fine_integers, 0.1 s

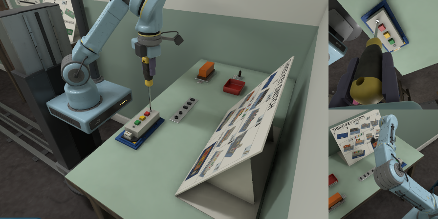R 499 -23 214, 0 -1 -100, 93 -36 0, 32. Camera 856 -500 513, -44 67 -61, 84 54 -2
49874,-2320,21422,25835,17755,-144,3231

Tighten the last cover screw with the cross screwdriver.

49725,-1672,21541,20908,23368,-64,0
